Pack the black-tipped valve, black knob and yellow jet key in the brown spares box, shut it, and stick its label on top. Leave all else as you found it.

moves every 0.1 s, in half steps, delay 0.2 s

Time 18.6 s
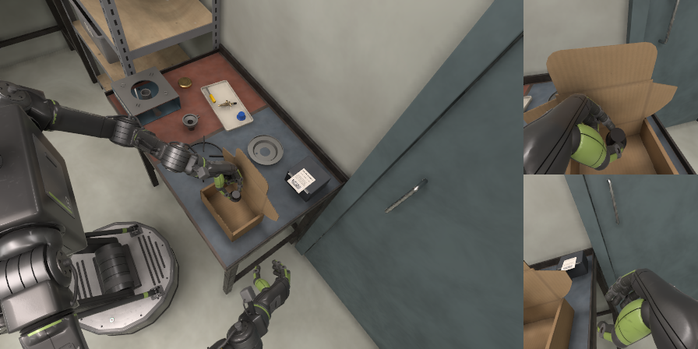C560 R531714292483564575597500522034t515523624i521571625m504571625r488572622l472574609e454673208 L505715350540582459426502433010t516471624i516435625m506455563r490457556l478458550e414711398

L525506477503504505500e531458494
L510504491e516478498
hold
hold
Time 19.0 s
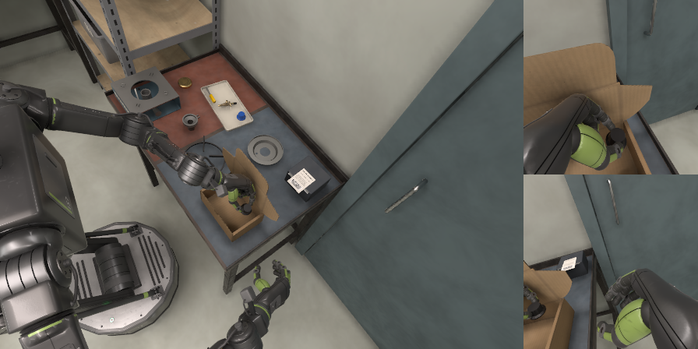C560 R531714292483564575597500522034t515523624i521571625m504571625r488572622l472574609e454672208 L515716340531587461422500437010t516471624i516435625m506455563r490457556l478458550e425700393

hold
L491512496e500498506
L486532493e497498513
L486554495e495498518
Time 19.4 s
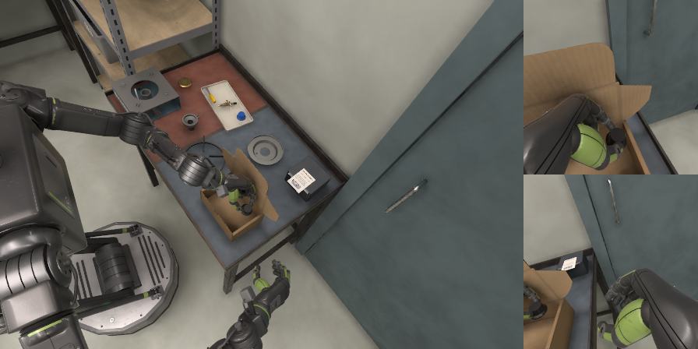C560 R531714292483564575597500522034t515523624i521571625m504571625r488572622l472574609e454673208 L515717340531587461422500437010t516471624i516435625m506455563r490457556l478458550e426700393

L491568498e490506511
L494568502e488516501
L496560501
L498542501
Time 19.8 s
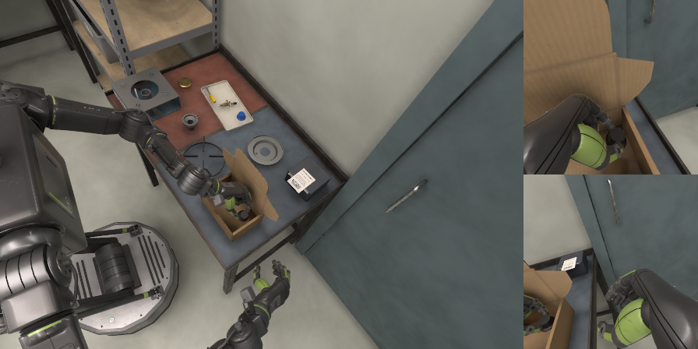C560 R531714292483564575597500522034t515523624i521571625m504571625r488572622l472574609e454673208 L513730339531587461422500437010t516471624i516435625m506455563r490457556l478458550e424700396

L498528499
L498520501
L496518501t501490498i501510498
L496508501t500497499i500503499
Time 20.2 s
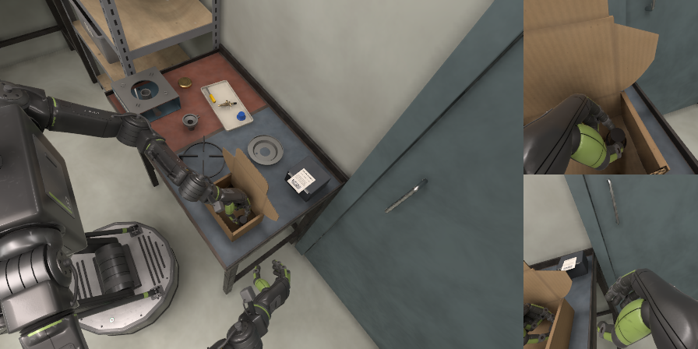C560 R531714292483564575597500522034t515523624i521571625m504571625r488572622l472574609e454673208 L513739339531587461422500437010t516471624i516435625m506455563r490457556l478458550e422704395

L498500501t500501500i500499500
Lt500503500i500497500
Lt500505500i500495500
Lt500507500i500494500m500501505r500500503l500502504
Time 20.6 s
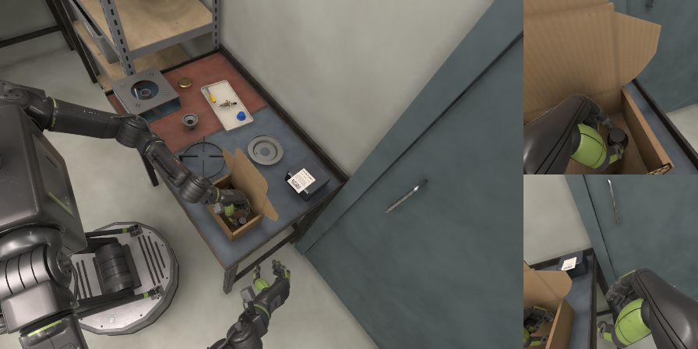C560 R531714292483564575597500522034t515523624i521571625m504571625r488572622l472574609e454673208 L513741339531587461422500437013t516473624i515433625m506455563r490457556l478458550e421705395

Lm500502507r500501504l500501503
Lm500501509r500502507l501502505
Lt500501500m500500506
Lt499500500m500499504r500500503l500500502
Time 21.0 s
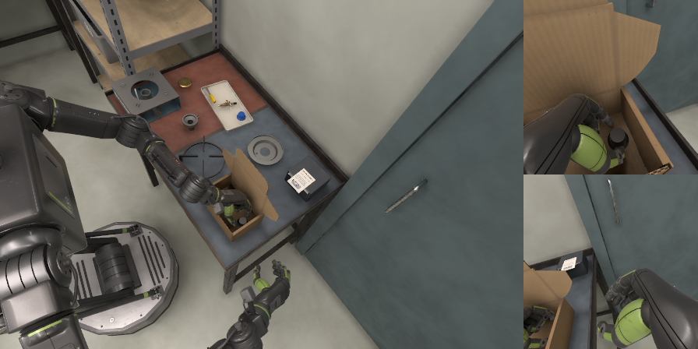C560 R531714292483564575597500522034t515523624i521571625m504571625r488572622l472574609e454673208 L513741339531587461422500437022t516479624i515427625m506457568r490458559l478460553e421705394

Lr500500502l500500502
Lr500500502
Lm500500501
L496494501r500501501l500500502
L496480501r500501501
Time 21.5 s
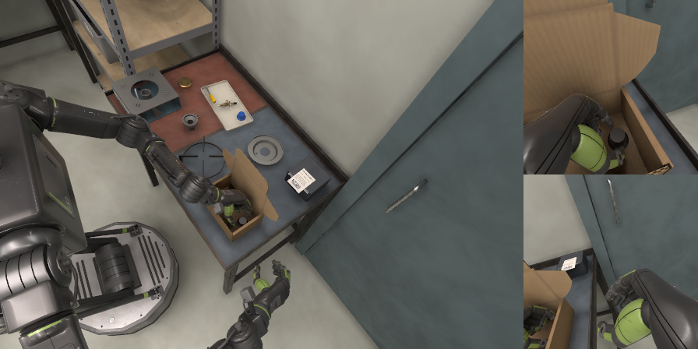C560 R531714292483564575597500522034t515523624i521571625m504571625r488572622l472574609e454673208 L513741339531587461422500437023t515480624i515427625m506456573r490459564l478461557e421705394

L497460503
L493440506499498498500l501500501e512478513
L484430510497496497500t500496500i499504500e508478521
L463436531494492493500i500504500l501500500e486496539
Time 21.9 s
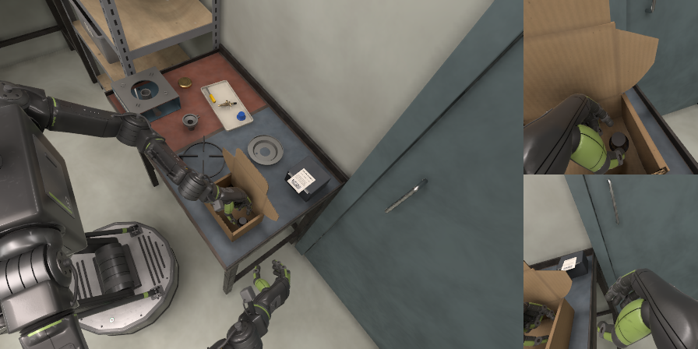C560 R531714292483564575597500522034t515523624i521571625m504571625r488572622l472574609e454673208 L513737339532587461422500437023t515480624i515427625m506457574r490460566l478461559e422704395

L439450552491486490500e459514555
L425468568488480487500t500496499i500504499e440526562
L421480575486478485500t500501500i499500500e428530563
L422490581486478487500t500497499i500504499m500500499r500500499e421530559
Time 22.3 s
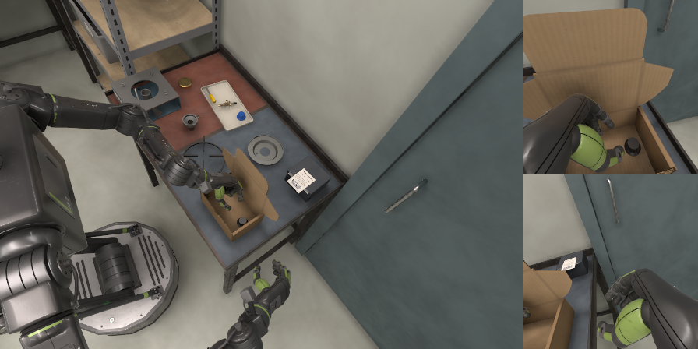C560 R531714292483564575597500522034t515523624i521571625m504571625r488572622l472574609e454673208 L504723347540582460428501431017t515476624i515430625m506457574r490460566l479461560e418703404

L427494584488476487500t500493499i501508499m500500497r500500497l500500497e417524553
L437496588489474489500t501491498i502510498m500500497e417516547
L444498592489472490500t500503501i500496501m500500502r500500501l500500501e420510542
L454498597492470492500m500500502l500500502e429502538
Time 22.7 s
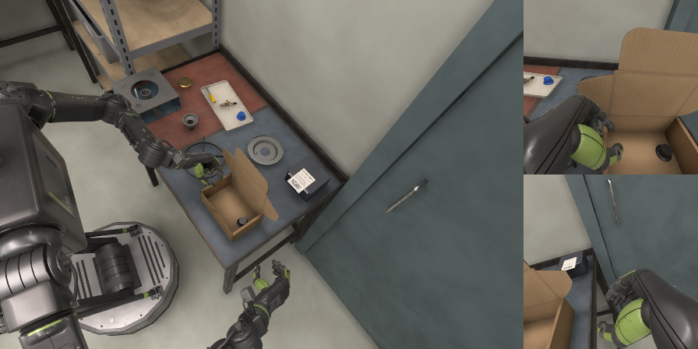C560 R531714292483564575597500522034t515523624i521571625m504571625r488572622l472574609e454673208 L489720365556573461442501419009t515471623i516437624m506457572r490460564l479461558e401709418

L463500601493470496500m500500502e439496535
L474502602496470499500l500500501e450490530
L481502600496470501500e461488523
L490502602497468503500e474486519
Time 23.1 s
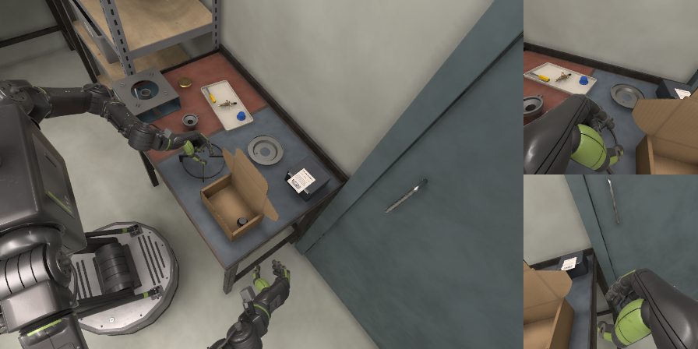C560 R531714292483564575597500522034t515523624i521571625m504571625r488572622l472574609e454673208 L481720387567568470461497408016t515475624i516431625m506457574r490460566l479461559e385709427

L497504604498468507500e488486518
L503504605501468510500e502484514
L509504603501470512500e513484509
L516504604500470515500e524482506
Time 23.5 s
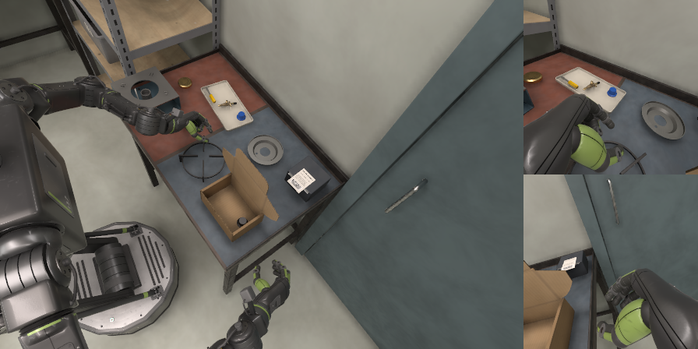C560 R531714292483564575597500522034t515523624i521571625m504571625r488572622l472574609e454673208 L480721411570570485484494401016t515475624i516431625m506457574r490460566l479461560e379706432

L517506603501470518500e536480503
L521504602501470520500e546478500
L523504601501470520500e553476496
L525508599500472523500
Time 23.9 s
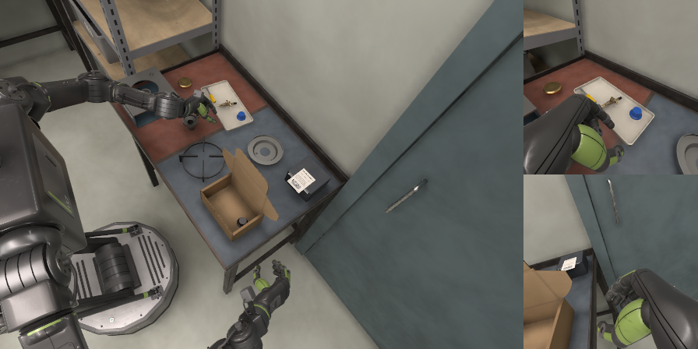C560 R531714292483564575598500522034t515523624i521571625m504571625r488572622l472574609e454673208 L484723434562579500508494400016t515475624i516431625m506457574r490460566l479461560e384702433

L527514598500472523500
L525524586501476520500
L521534571502482516500
L513536546501490510500
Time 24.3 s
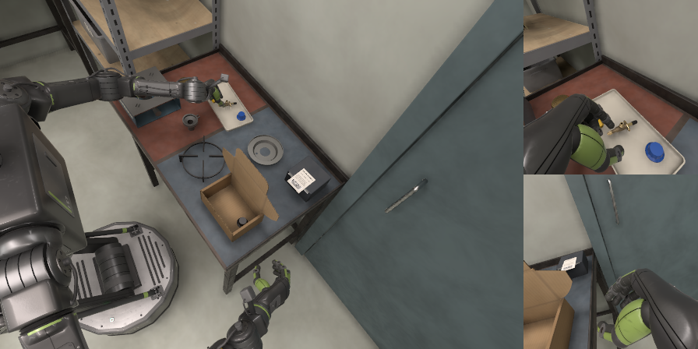C560 R531714292483564575597500522034t515523624i521571625m504571625r488572622l472574609e454673208 L489727456546588511529497404016t515475624i516431625m506457574r490460566l479461560e396696431

L506530523501496504500
L502516508502498499500
hold
hold
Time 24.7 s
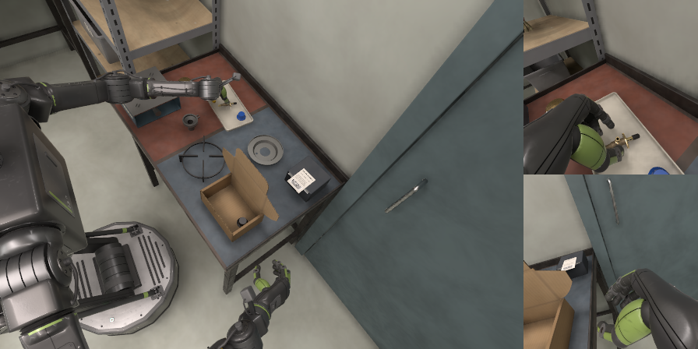C560 R531714292483564575597500522034t515523624i521571625m504571625r488572622l472574609e454673208 L492733464539591515536500407016t515475624i516431625m506457574r490460566l479461560e405694427

hold
L496512501500498500500
L497526503
L497530503
L496528501
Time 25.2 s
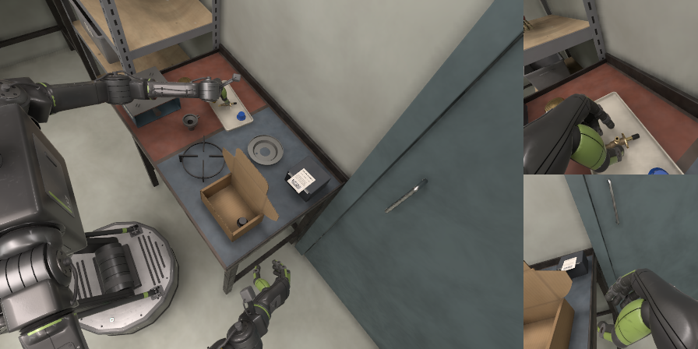C560 R531714292483564575597500522034t515523624i521571625m504571625r488572622l472574609e454673208 L492735465539591516537500407016t515475624i516431625m506457574r490460566l479461560e405695426

L498524501
L498518501
L496508501
hold
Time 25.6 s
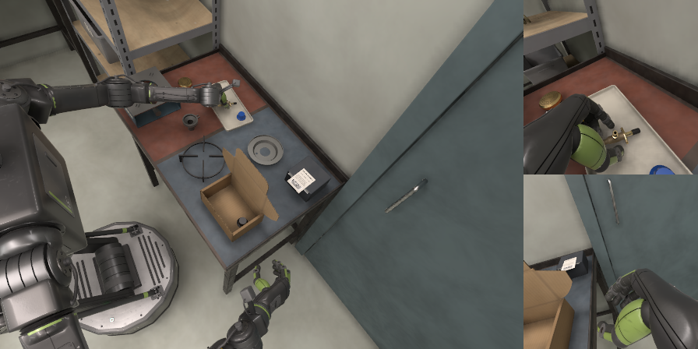C560 R531714292483564575597500522034t515523624i521571625m504571625r488572622l472574609e454673208 L492741465539591516537500407016t515475624i516431625m506457574r490460566l479461560e406697425

hold
L498498501t500495500i499505500
hold
Lt500495500i500505500
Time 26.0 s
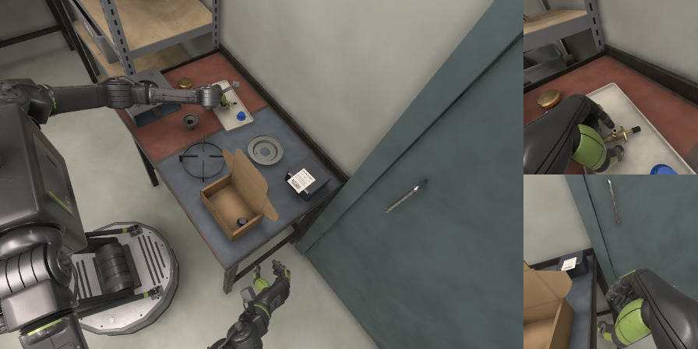C560 R531714292483564575597500522034t515523624i521571625m504571625r488572622l472574609e454673208 L492743465539591516537500407016t515475624i515431625m506457574r490460566l479461560e406697424

Lt500496500i501506500
Lt500497500i501506500
Lt500497500i501506500
Lt500496500i501506500
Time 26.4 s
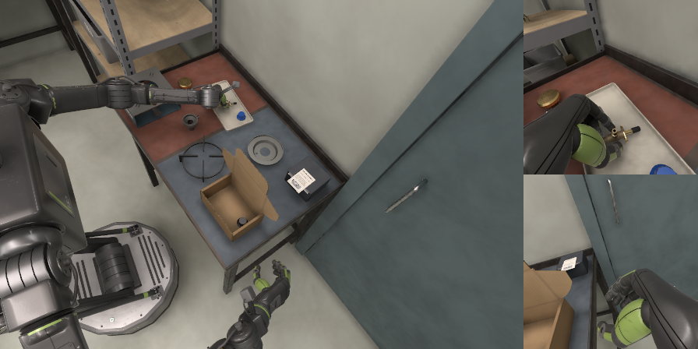C560 R531714292483564575597500522034t515523624i521571625m504571625r488572622l472574609e454673208 L492743465539591516537500407006t515469624i516438626m507457574r490460566l479461560e406697424

Lt500496500i501506500
Lt500497499i500505498
Lt501490496i502512495m500500498r500499498l500500498
Lt502482493i503518492m500500497r500500497
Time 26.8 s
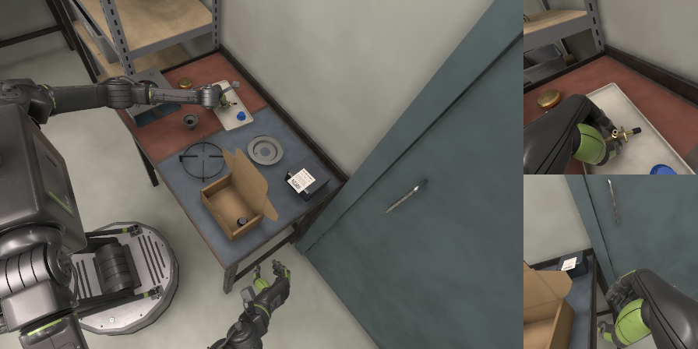C560 R531714292483564575597500522034t515523624i521571625m504571625r488572622l472574609e454673208 L492743465539591516537500407002t515467625i516442627m506457574r490460566l479461560e406697424

Lt502480492i503518492m500500497r500500497l501500497
Lt502480493m500500497r500500497
Lm500500497r500500497l501499498
Lm500500497r500500497l501500498
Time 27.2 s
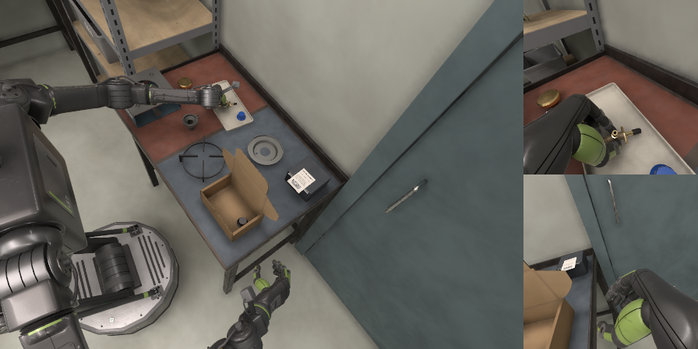C560 R531714292483564575597500522034t515523624i521571625m504571625r488572622l472574609e454673208 L492743465539591516537500407001t515466624i516444625m507457571r490460563l479461557e406697424

Lm500500497r500500497l500500498
hold
L498494501t503481493m500500497r500499497l500500498
L498480499
L495464497499500498500m500500497l500499498e493488514
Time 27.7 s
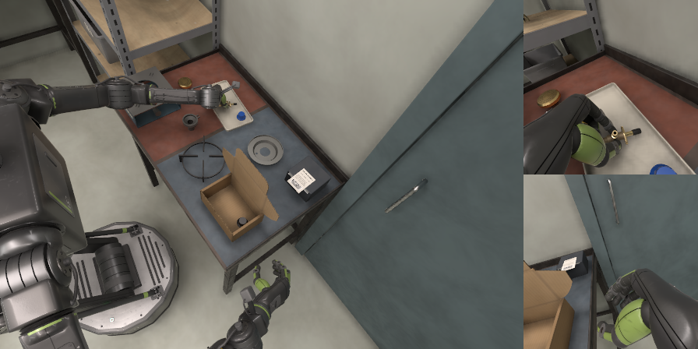C560 R531714292483564575597500522034t515523624i521571625m504571625r488572622l472574609e454673208 L492743465539591516537500407001t515466624i516444625m507456567r490460559l479460554e406697424

L488454480498508492500e474494526
L481454460495516489500m500499498r499499499l500499499
L472462443492522486500
L469472432491528482500
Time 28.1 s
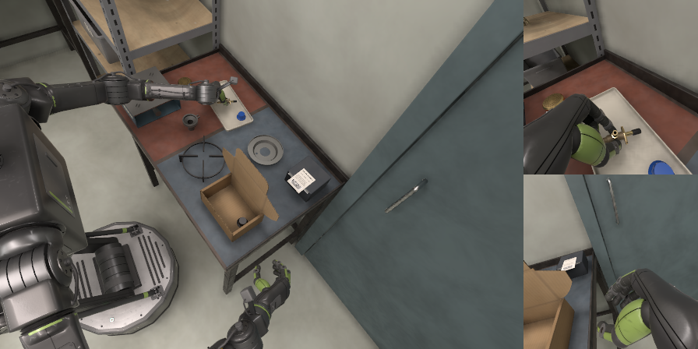C560 R531714292483564575597500522034t515523624i521571625m504571625r488572622l472574609e454673208 L491736462543589513533498406001t515466624i516444625m507456563r490459557l478459552e403696427

L470478425491530482500r500498499l500499499
L471482423491530482500
L473482422491532482500e440508516
L472484420491532484500e444502515
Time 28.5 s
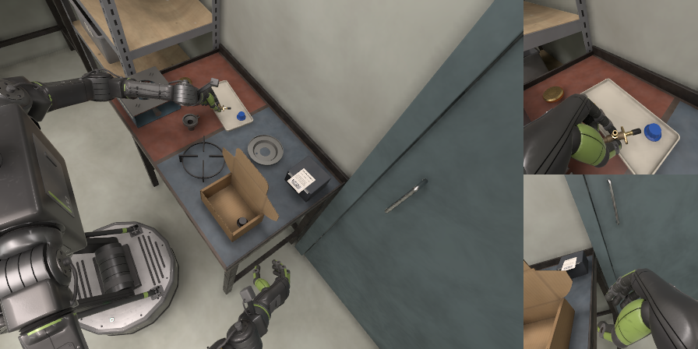C560 R531714292483564575597500522034t515523624i521571625m504571625r488572622l472574609e454673208 L485729446555583498513489401001t515466624i516444625m507455563r490457556l478458551e388700433

L474484418492532486500e451502511
L475482414492534488500
L480480412495534489500
L484480409495534491500
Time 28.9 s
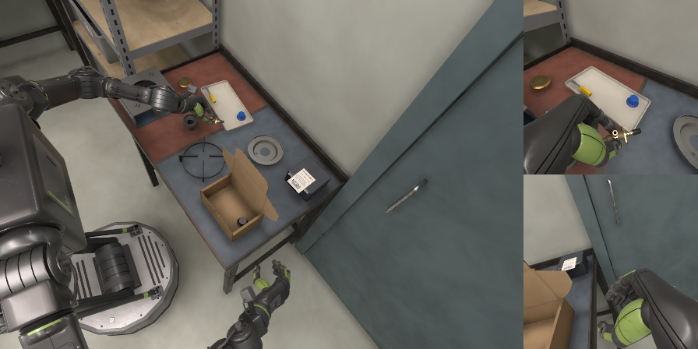C560 R531714292483564575597500522034t515523624i521571625m504571625r488572622l472574609e454673208 L480726427562576479487483402001t515466624i516444625m507455563r490457556l478458551e376701436

L490482408497536495500
L493482406497536497500e508498500
L499480405498536501500
L507480403501536502500
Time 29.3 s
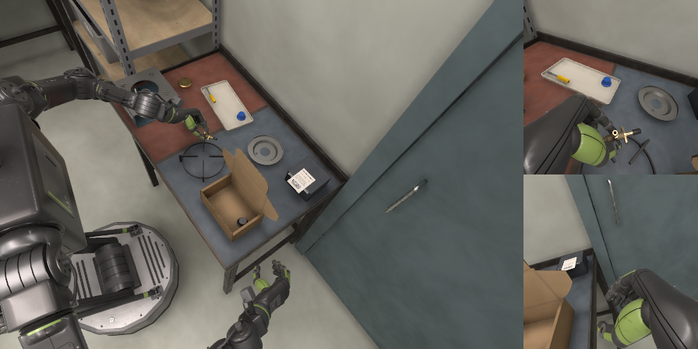C560 R531714292483564575597500522034t515523624i521571625m504571625r488572622l472574609e454673208 L477722409559572463464482408001t515466624i516444625m507455563r490457556l478458551e372703436

L515482403503536505500
L521482403506536507500
L529484407506534509500e581490476
L534486410509532510500
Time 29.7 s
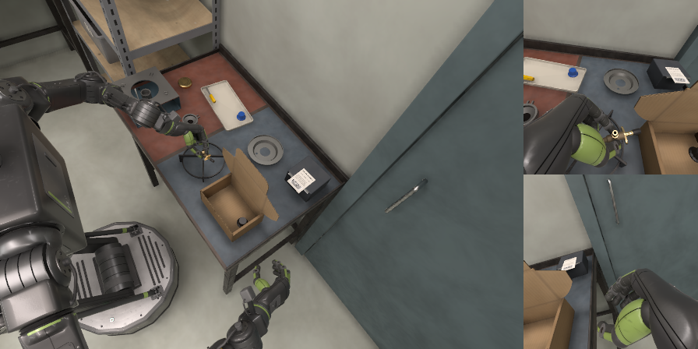C560 R531714292483564575597500522034t515523624i521571625m504571625r488572622l472574609e454673208 L479718384543574448439482423001t515466624i516444625m507455563r490457556l478458551e381703433

L542486416509532512500
L548490419512532513500
L553490421512530513500
L556490425512528513500
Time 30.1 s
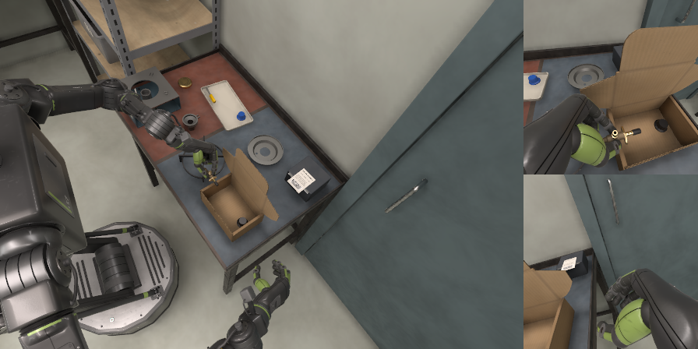C560 R531714292483564575597500522034t515523624i521571625m504571625r488572622l472574609e454673208 L487716364523580445423481440001t515466624i516444625m507455563r490457556l478458551e400701426

L555492433512526513500e581458441
L549496445511522511500e568458444
L535502462508516506500
L522506475505512503500t504481493
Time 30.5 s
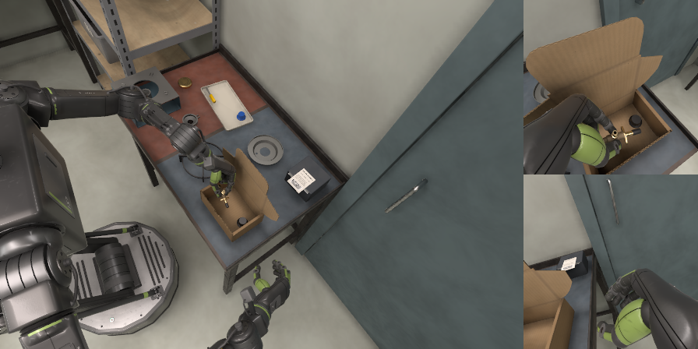C560 R531714292483564575597500522034t515523624i521571625m504571625r488572622l472574609e454673208 L498715348502587451414477455001t515466624i516444625m507455563r490457556l478458551e419693413

L510502491
L499498498500500500500
L496498501
hold
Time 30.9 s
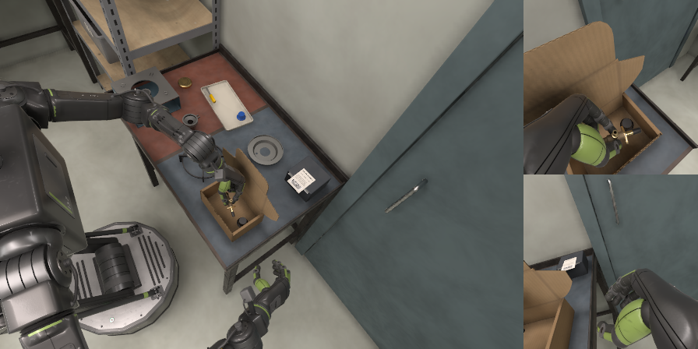C560 R531714292483564575597500522034t515523624i521571625m504571625r488572622l472574609e454672208 L503716343496589454411476461001t515466624i516444625m507455563r490457556l478458551e426689406

L498500501
L496514501
L494532502
L494554502
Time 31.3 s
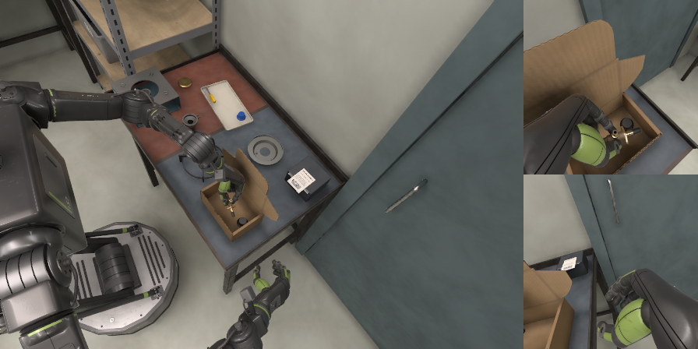C560 R531714292483564575597500522034t515523624i521571625m504571625r488572622l472574609e454673208 L503717343496588454411476461001t516466624i516444625m507455563r490457556l478458551e426689406

L496570501
L496568501
L496556501
L496540501
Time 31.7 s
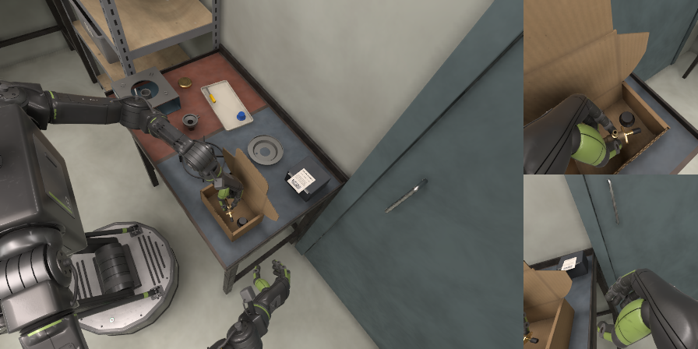C560 R531714292483564575597500522034t515523624i521571625m504571625r488572622l472574609e454673208 L502730343496588454411475460001t516466624i516444625m507455563r490457556l478458551e423695405

L499528502e498506499
L498520501
L498516501t502485495i502514495
L498508501t501495499i501505499
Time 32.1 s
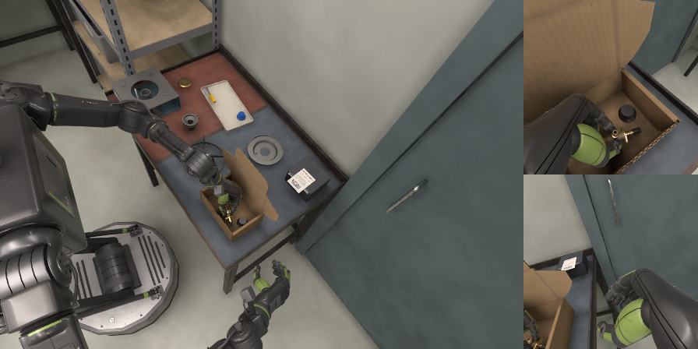C560 R531714292483564575597500522034t515523624i521571625m504571625r488572622l472574609e454673208 L502739343496589454411476461001t516466624i516444625m507455563r490457556l478458551e421699404

Lt500501500i500499500
L496498501t500503500i500497500
Lt500505500i499496500
Lt500507500i499492499m500501505r500502504l500502504
